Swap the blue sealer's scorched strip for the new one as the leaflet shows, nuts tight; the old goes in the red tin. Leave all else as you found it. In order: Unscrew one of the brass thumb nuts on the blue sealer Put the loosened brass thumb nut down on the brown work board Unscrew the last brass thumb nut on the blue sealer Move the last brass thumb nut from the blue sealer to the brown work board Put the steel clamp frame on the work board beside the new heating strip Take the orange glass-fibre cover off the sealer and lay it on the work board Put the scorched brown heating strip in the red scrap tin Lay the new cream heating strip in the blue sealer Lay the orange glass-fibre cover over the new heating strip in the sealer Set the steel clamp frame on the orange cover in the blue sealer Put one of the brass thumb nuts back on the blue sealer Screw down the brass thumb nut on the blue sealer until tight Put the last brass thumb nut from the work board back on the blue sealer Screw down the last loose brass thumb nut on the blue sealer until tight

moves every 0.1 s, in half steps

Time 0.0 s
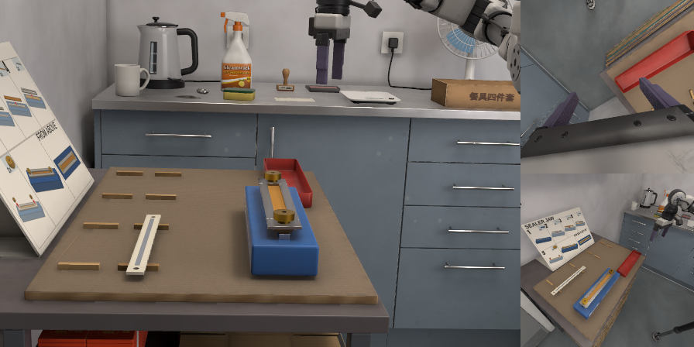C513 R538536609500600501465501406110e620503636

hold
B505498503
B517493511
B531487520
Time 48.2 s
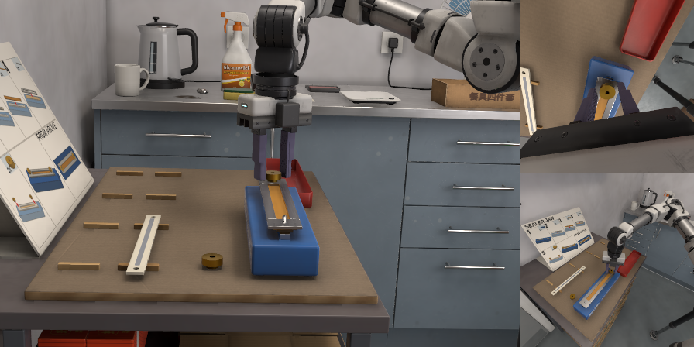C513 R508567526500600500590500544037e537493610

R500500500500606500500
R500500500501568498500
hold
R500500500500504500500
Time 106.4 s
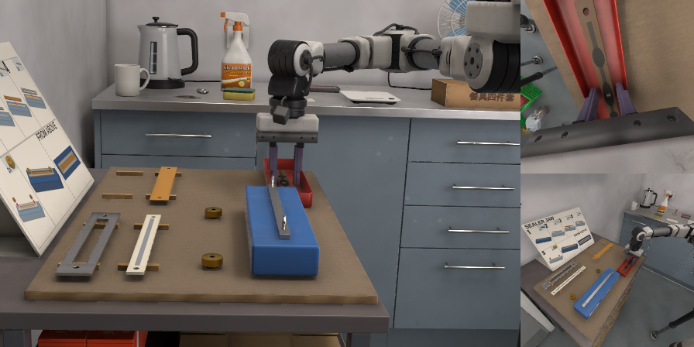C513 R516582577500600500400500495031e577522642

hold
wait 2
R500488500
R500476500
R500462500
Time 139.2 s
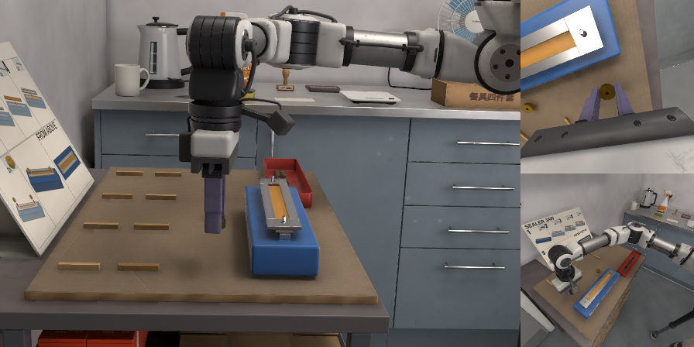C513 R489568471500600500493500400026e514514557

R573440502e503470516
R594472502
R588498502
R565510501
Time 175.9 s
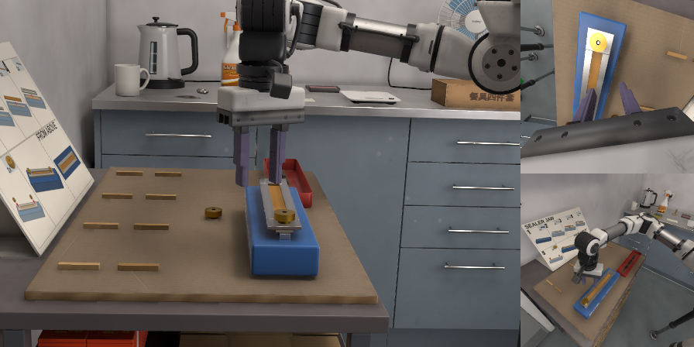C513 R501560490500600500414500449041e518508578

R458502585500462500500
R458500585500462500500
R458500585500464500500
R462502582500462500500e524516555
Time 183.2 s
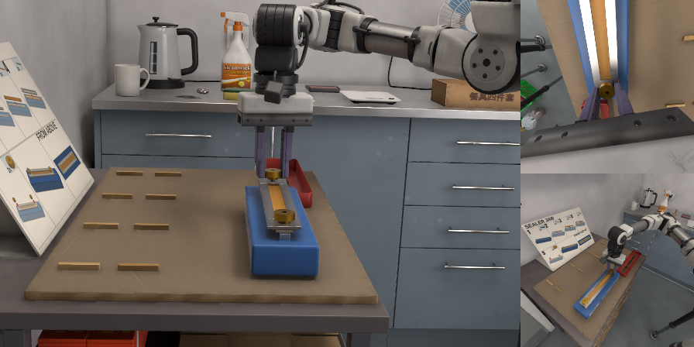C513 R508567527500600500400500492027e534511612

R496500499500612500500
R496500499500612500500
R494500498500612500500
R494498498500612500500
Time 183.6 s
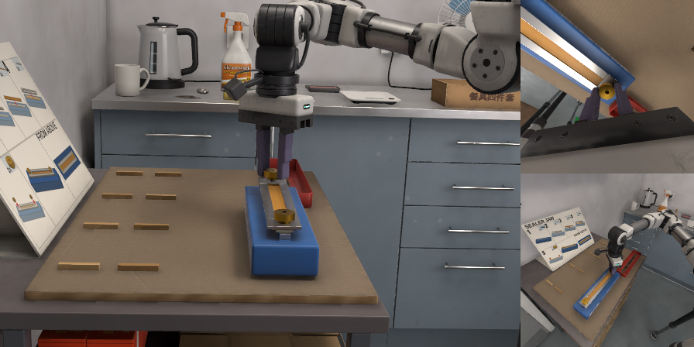C513 R508567527500600500425500566027e535507612

R494498498500612500500
R494498500500610500500
R494498500500610500500
R494498500500612500500e503480497
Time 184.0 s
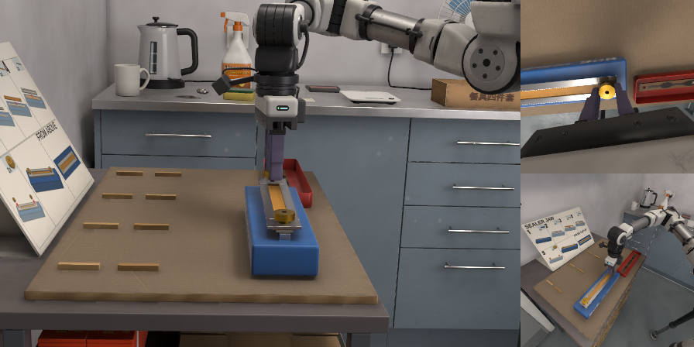C513 R508567526501600500494500600027e535502611

R494498500500612500500
R493498502501612503500
R493498502502612501500
R493498502502612501500e504476495
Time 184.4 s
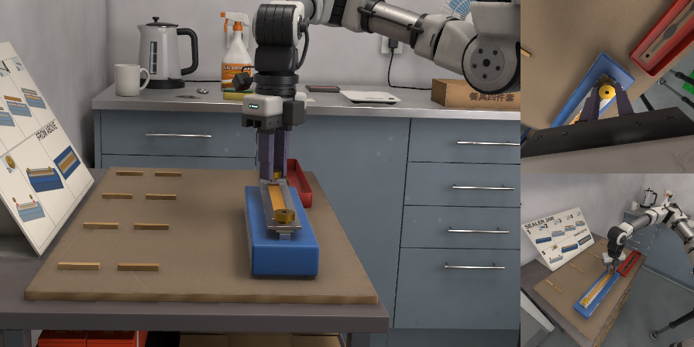C513 R508567526501600499567500574027e536498611

R493498502502612501500
R494498504502612501500
R494498504502604501515
R494498504503568499510
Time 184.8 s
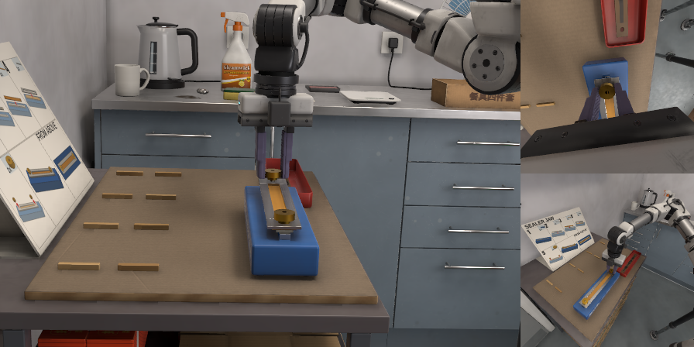C513 R508567526500600499600500509027e538492610

hold
hold
hold
hold
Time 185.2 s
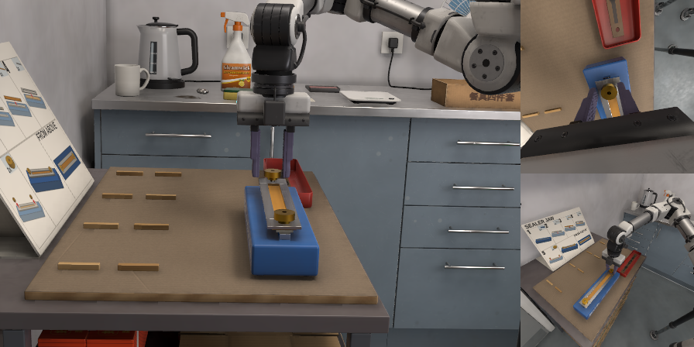C513 R507566527500600500600500504037e538491609

hold
R500502500500454500500
R500502500499408502500
R501500498499386502500e492538510
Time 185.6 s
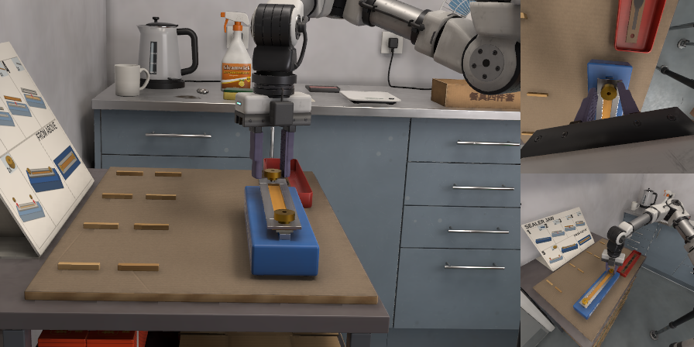C513 R507567527500600500590500544037e537493610

R500500500500384500500
R500500500500384500500
R500500500500384500500
R502500501499384502500
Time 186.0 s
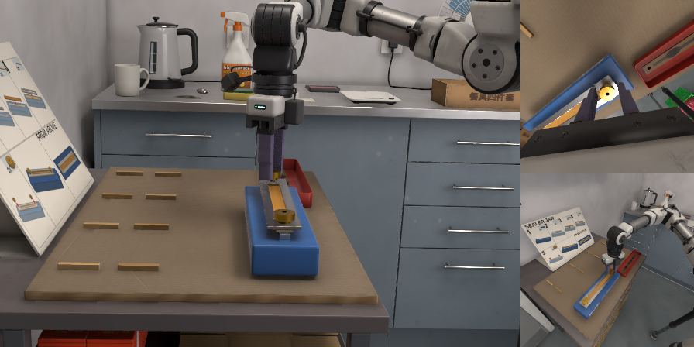C513 R507567527500600500537500593037e536500611

R500500500499384502500
R500500500500384500500
R500500500500384500500
R500502500500384500500
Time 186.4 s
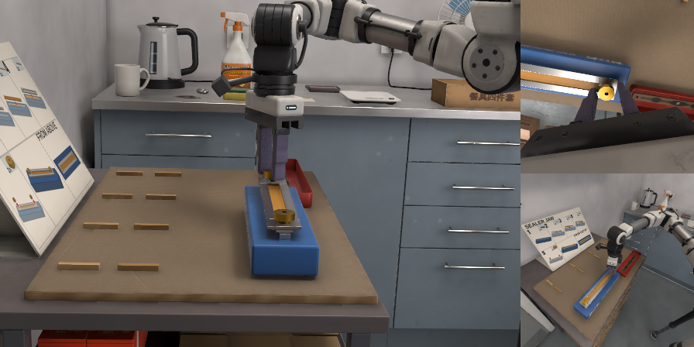C513 R507567527500600500447500585037e535504612

R500500500500384500500e495530503
R501500498500382500500
R500500500500384500500
R500500500500384500500
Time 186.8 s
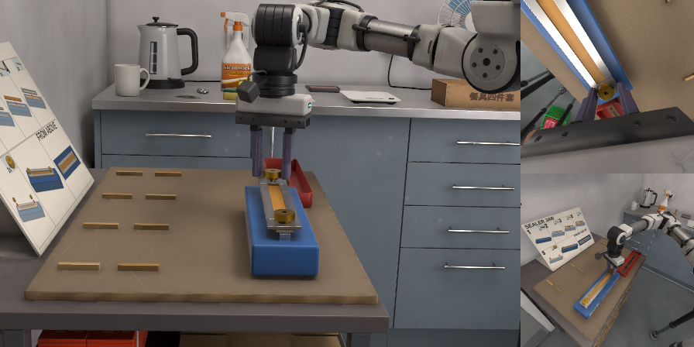C513 R507567527500600501402500517037e534509612

R500500500498384499500
R500500500498384499500
R500500500499384502500
R500500500499384502500
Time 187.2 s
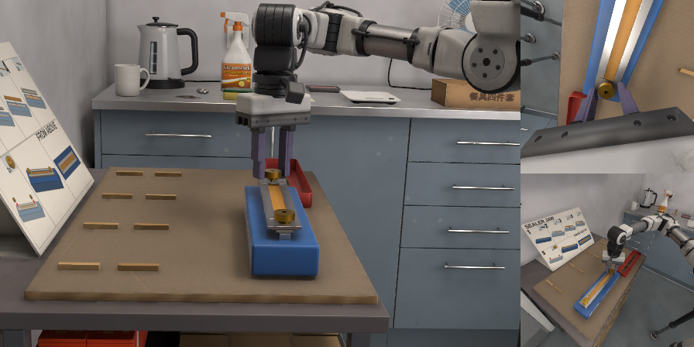C513 R507566526500600500421500438037e534512612

R500500500500384500500e498518499
R500500500500384500500
R500500500500384500500
R500500500500384500500
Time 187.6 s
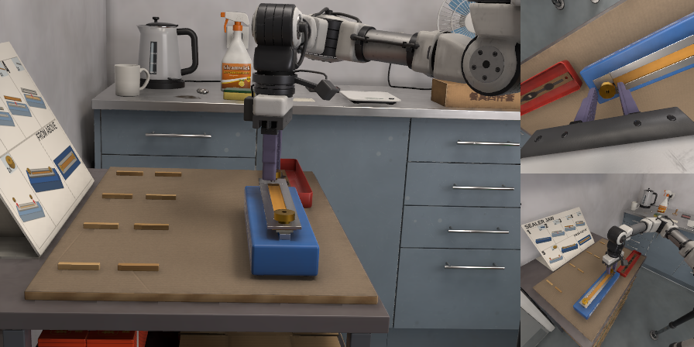C513 R507566527500600500493500400037e534516612

R500502500500384500500
R500500500500384500500
R500500500500390500500
R500500500500430500500
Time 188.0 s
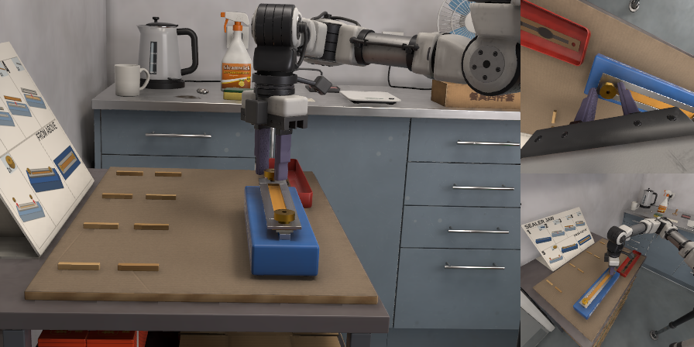C513 R507567527500600500566500425037e533518612

R500500500500472500500
hold
R500500500500500500485
hold
hold
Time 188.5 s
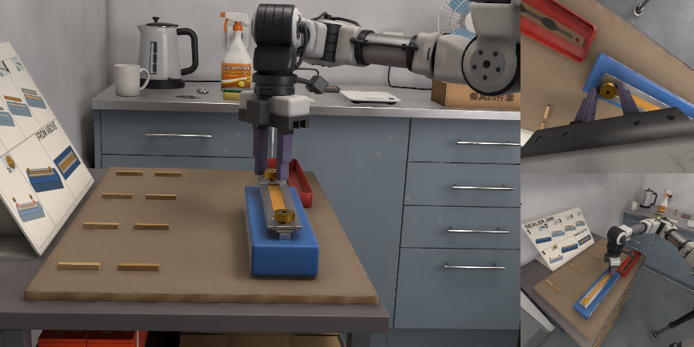C513 R507567527500600500570500428037e533518612

hold
hold
hold
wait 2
R497500503500548500490e500504500
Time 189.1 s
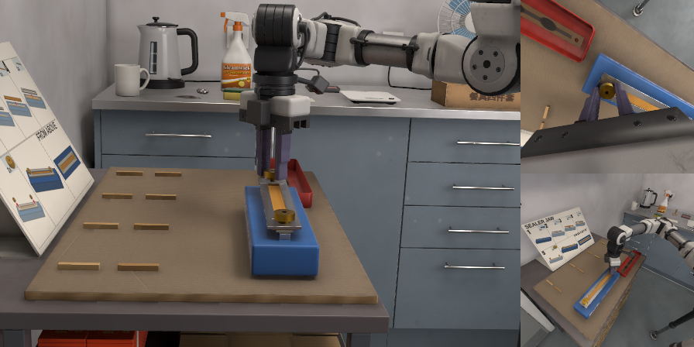C513 R508567526500600500570500428027e533518612

R497500503500594500500
R497500501502616501500
R497500501502618501500
R497500501500618500500
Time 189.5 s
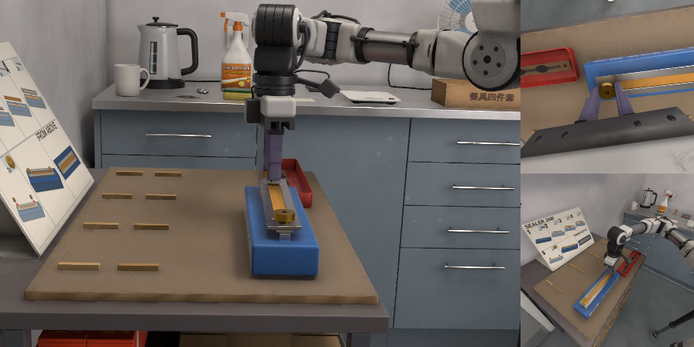C513 R508567526500600500504500400027e533517612

R497500501502618501500
R497500501502618501500
R497500501500618500500
R497500501500616500500
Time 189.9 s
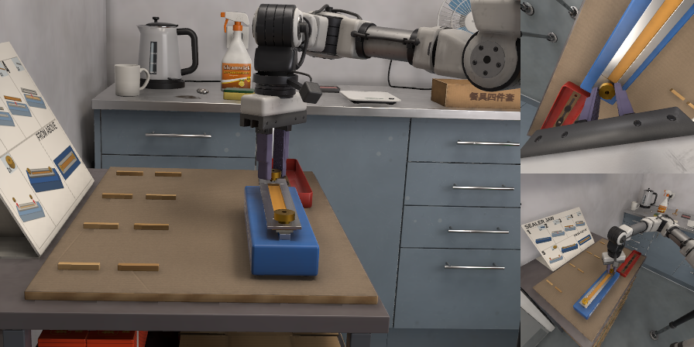C513 R508567527500600500428500430027e534514612

R498500499501616498500
R498500499501618498500
R496500499503618499500
R496500499502618501500
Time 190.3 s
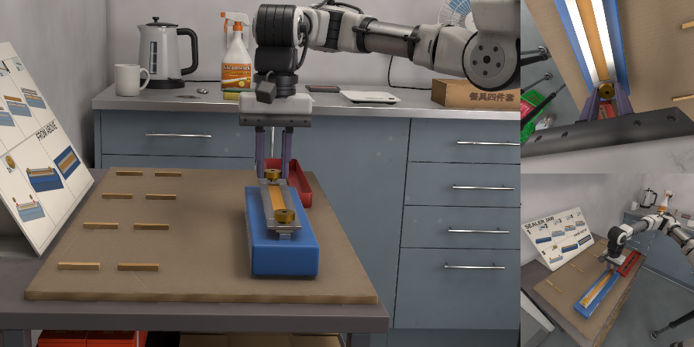C513 R508567527500600500400500507027e534510612

R496500499500618500500
R496500501500618500500
R496500501500618500500
R494500500500618500500
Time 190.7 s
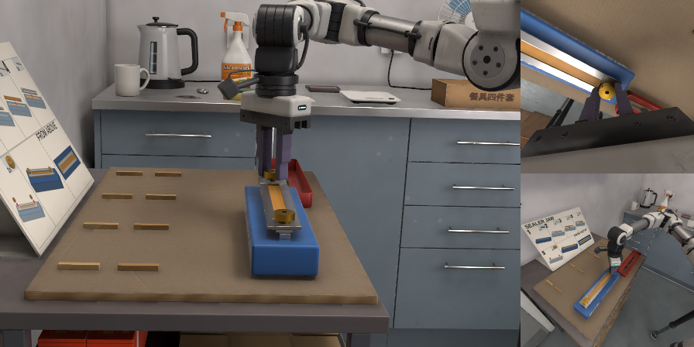C513 R508567527500600500438500579027e535506612

R494500500500618500500e503484497
R494500500502618501500
R494500500502618501500
R494500500502618501500
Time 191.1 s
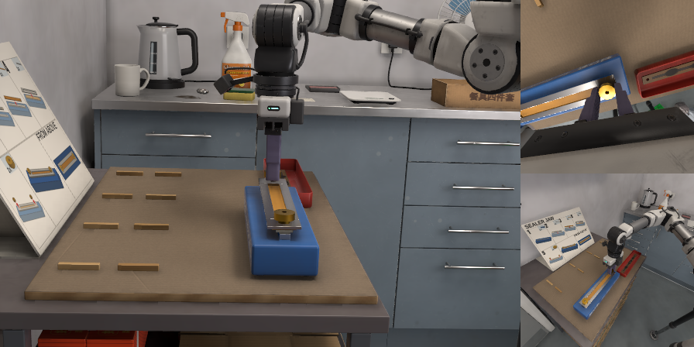C513 R508567526501600500517500599027e535502611

R493498502502618501500
R493498502502616501500
R495498503502616501500e504474493
R495498503502618501500
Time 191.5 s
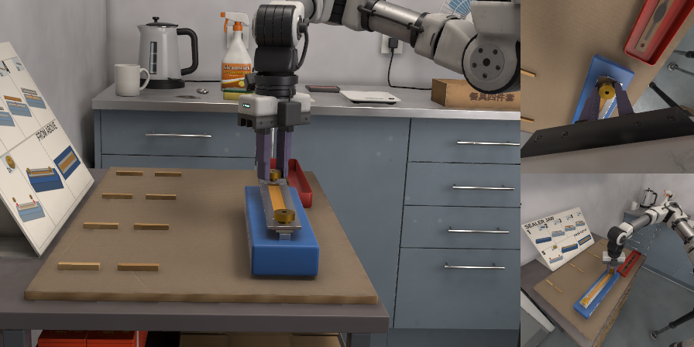C513 R508567526500600499584500554027e537496611

R495498503502610501514
R495498503502572501510
R495500503
R499500502503506499500
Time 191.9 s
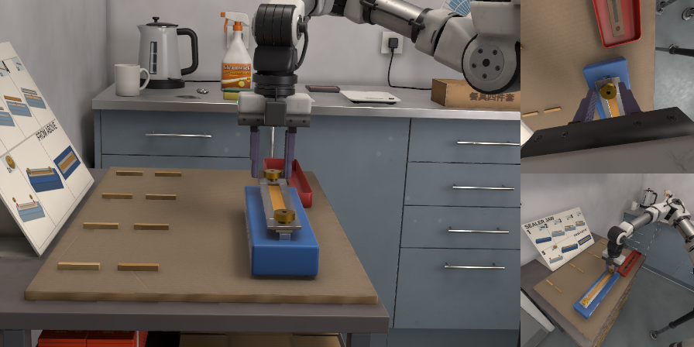C513 R507567526499600499600501504040e538492610

hold
hold
hold
hold
hold
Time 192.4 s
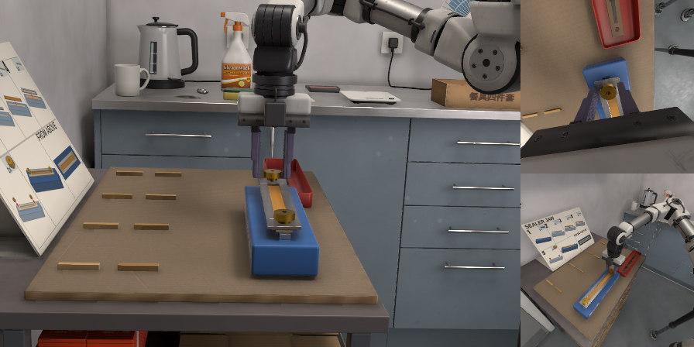C513 R507567527500600500600500503037e537492609

R500500500500454500500
R500500500500406500500
R500502500498386499500e493538508
R500502500498384499500
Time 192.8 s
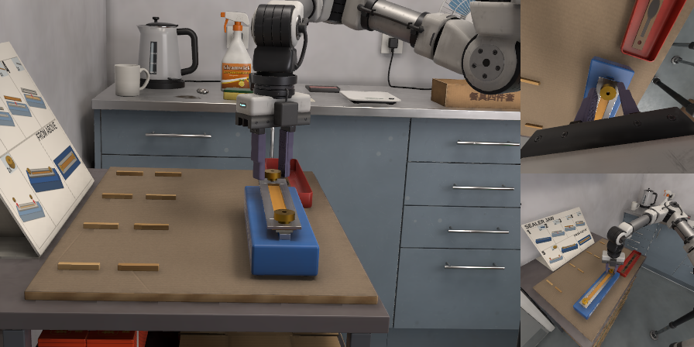C513 R507567526500600500579500562037e536496610

R500500500499384502500
R500500500499384502500
R500500500500384500500
R500500500500384500500
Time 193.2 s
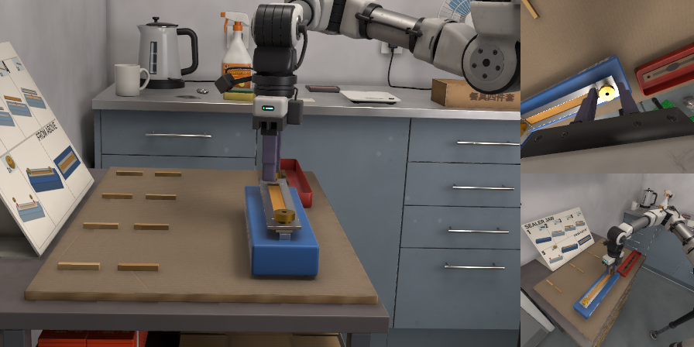C513 R507567527500600500507500600037e536502611

R500500500500384500500e495528503
R500500500499384502500
R500500500499384502500
R500500500500384500500
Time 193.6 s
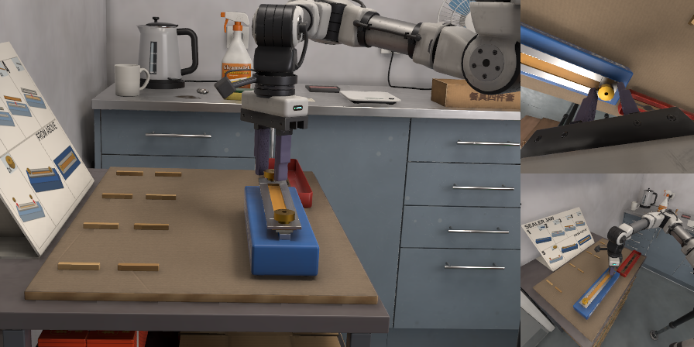C513 R507567527500600500430500572037e535507612

R500500500500384500500
R500500500500384500500
R500500500500384500500
R500500500500384500500e496522499
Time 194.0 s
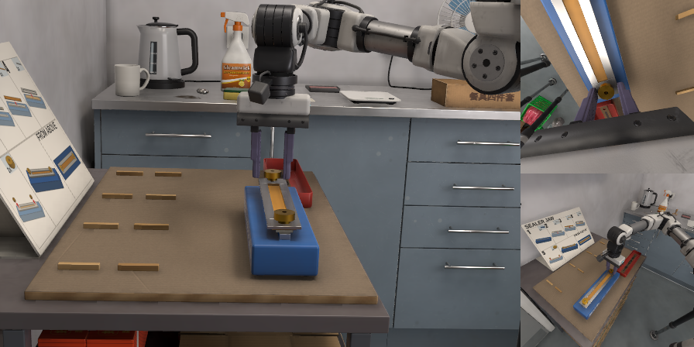C513 R507567527500600500400500497037e534510612

R500500500500384500500
R500500500498384499500
R500500500500384500500
R500500500500384500500
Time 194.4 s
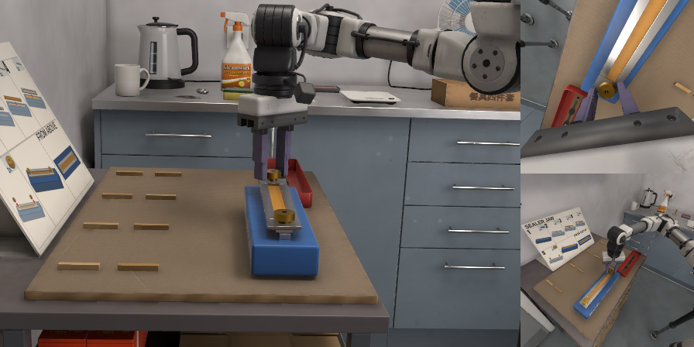C513 R507567527500600500436500423037e534514612

R501500498500382500500
R500500500500384500500
R500500500500384500500
R500500500498384499500e499522502
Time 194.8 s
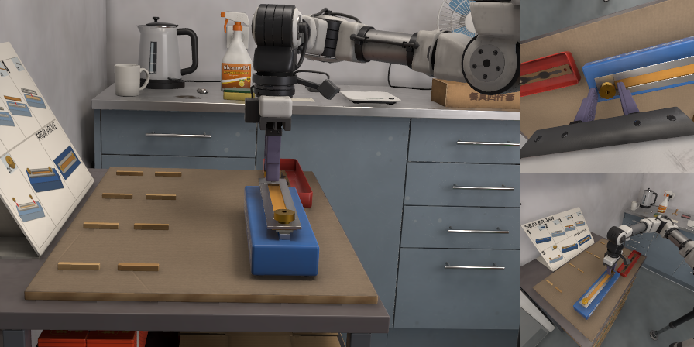C513 R507567526500600500514500401037e533516612

R500502500498384499500
R499502502500392500500
R500500500499430502500
R500500500499472502500
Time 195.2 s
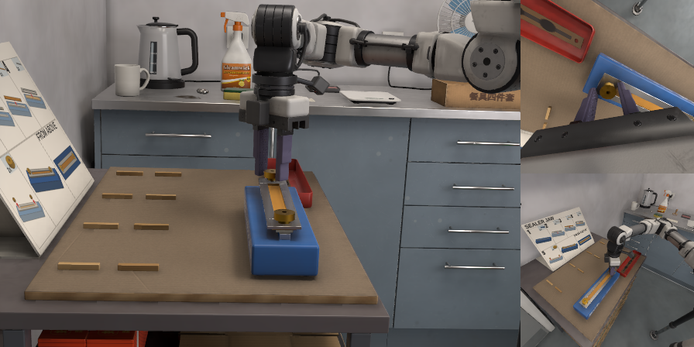C513 R507567526500600500569500428037e533519612

R500500500
R500500500500500500485
hold
hold
hold
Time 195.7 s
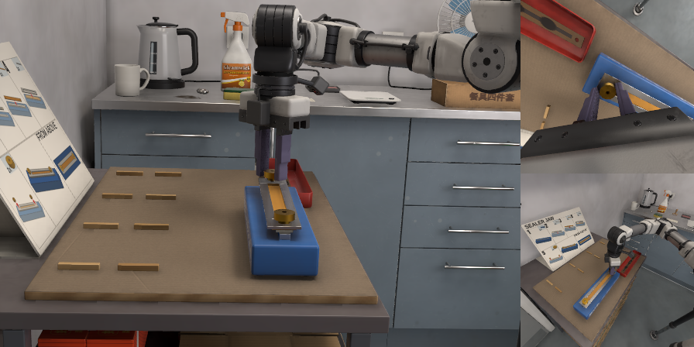C513 R508567526500600500570500428027e533519612

hold
hold
R497500501502500501491
hold
hold
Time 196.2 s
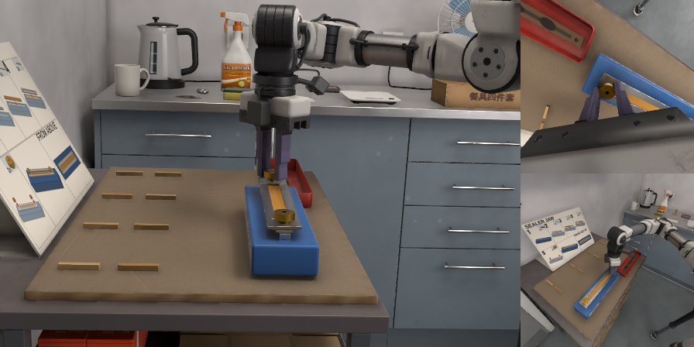C513 R508567526500600500570500429027e533519612

R497500503500548500500
R497500503500594500500
R497500501502616501500
R497500501503618499500
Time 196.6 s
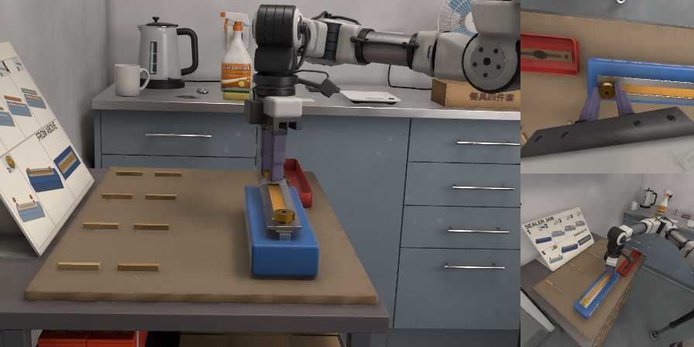C513 R508567526500600500525500403027e533517612

R497500501500618500500e501490498
R497500501500618500500
R497500501502618501500
R497500501502618501500
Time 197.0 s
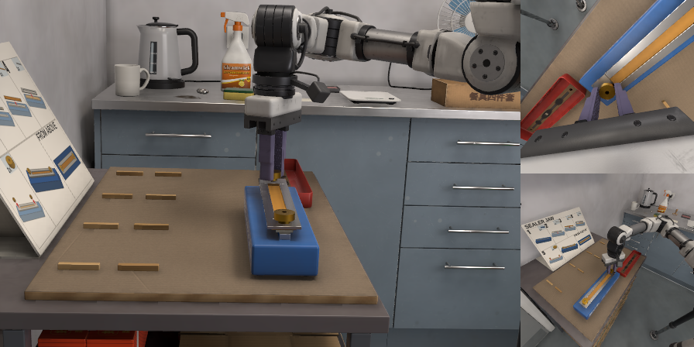C513 R508567526500600500445500417027e534515612

R497500501502618501500
R498500499500618500500e501488498
R498500499500618500500
R496500499500618500500
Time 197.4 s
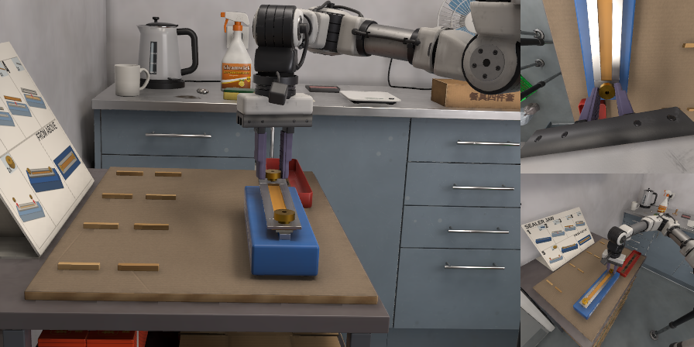C513 R508567527500600500401500485027e534512612

R496500499501618498500
R496500499501618498500
R496500501502618501500e501484498
R496500501502618501500
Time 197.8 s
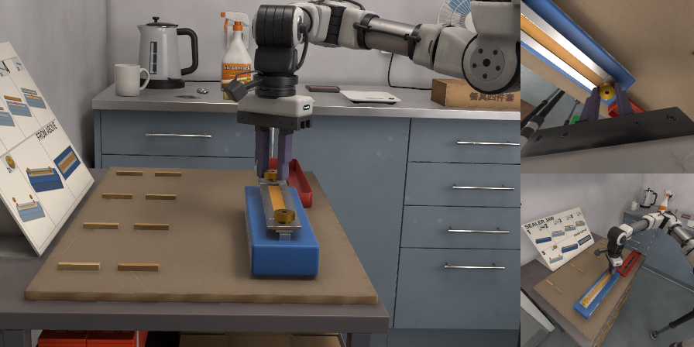C513 R508567527500600500423500564027e535508612

R496500501500618500500
R494500500500618500500
R494500500502618501500
R494500500502620501500
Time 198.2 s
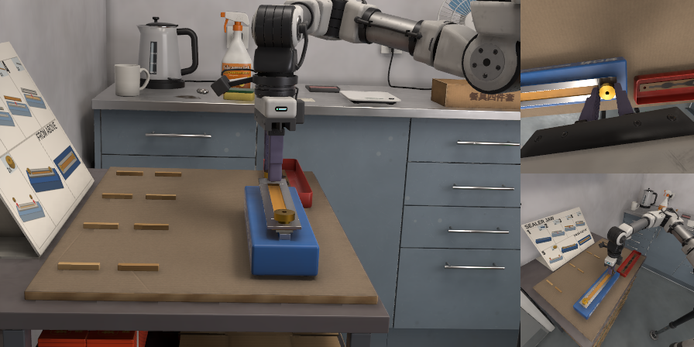C513 R508567526501600500495500600026e535504611

R497500501502618501500
R497500501500618500500e505478497
R497498501500618500500
R498498499502618501500
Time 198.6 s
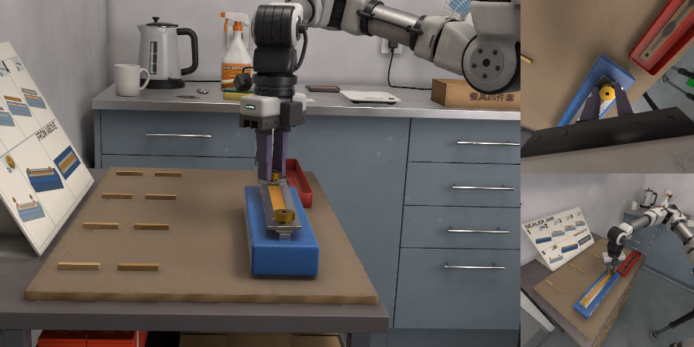C513 R508567527500600499572500570025e536499611

R498498499502616501504
R498498499502608501514e503474492
R496500499500570500512
R496500499500528500500
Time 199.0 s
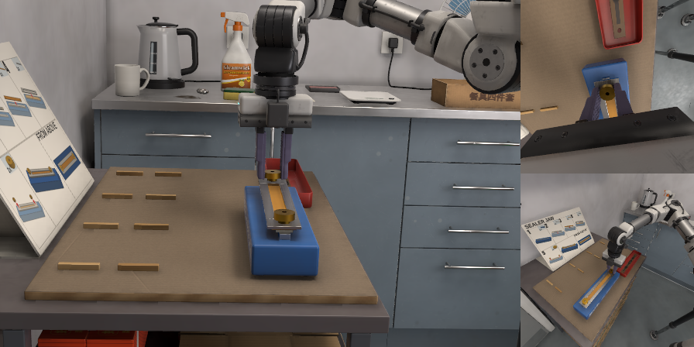C513 R508567527500600500600500506028e537494610

hold
hold
hold
hold
hold
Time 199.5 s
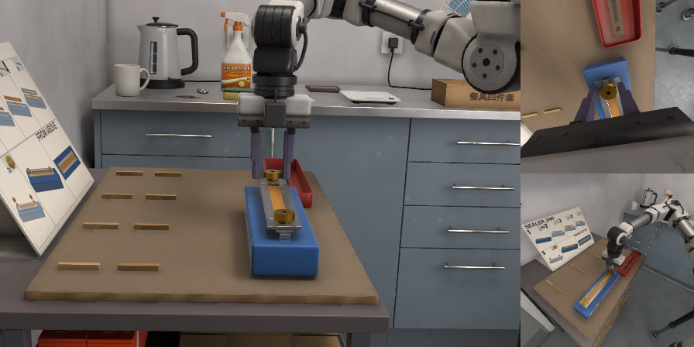C513 R507567526500600500600500504037e537494610

R500500500500454500500
R500500500500408500500
R500500500500386500500
R500500500500384500500
